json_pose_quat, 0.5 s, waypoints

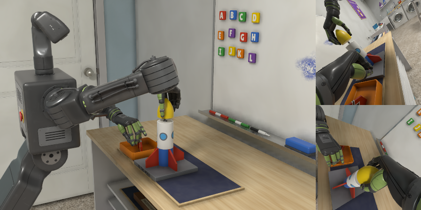R 459 -65 251, 0 2 -100, 67 74 1, 58, tips 15 9 125, 21 82 126, 4 83 126, -12 76 122, -27 78 109. L 365 50 98, 18 -46 -87, -29 82 -49, 0, tips 15 -40 125, 21 -51 126, 4 -50 125, -12 -51 122, -28 -90 109. Base. Camera -184 -1321 643, 42 87 -25, 90 -44 -1
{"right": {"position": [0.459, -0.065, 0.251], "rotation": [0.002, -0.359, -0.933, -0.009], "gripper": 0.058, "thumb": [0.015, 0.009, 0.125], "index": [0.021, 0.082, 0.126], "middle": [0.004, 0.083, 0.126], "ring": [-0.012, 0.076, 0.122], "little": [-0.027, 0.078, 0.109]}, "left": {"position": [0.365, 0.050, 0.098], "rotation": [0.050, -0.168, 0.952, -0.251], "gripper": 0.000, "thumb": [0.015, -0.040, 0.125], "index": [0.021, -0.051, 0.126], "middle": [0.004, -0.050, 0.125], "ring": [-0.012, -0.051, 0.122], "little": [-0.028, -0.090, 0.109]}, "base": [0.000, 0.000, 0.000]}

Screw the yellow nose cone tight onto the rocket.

{"right": {"position": [0.456, -0.066, 0.249], "rotation": [0.003, -0.357, -0.934, -0.005], "gripper": 0.044, "thumb": [0.015, 0.024, 0.124], "index": [0.021, 0.074, 0.124], "middle": [0.004, 0.077, 0.124], "ring": [-0.012, 0.075, 0.122]}, "left": {"gripper": 0.001, "thumb": [0.015, -0.044, 0.123], "index": [0.021, -0.048, 0.125], "middle": [0.004, -0.049, 0.125], "ring": [-0.013, -0.051, 0.122]}}
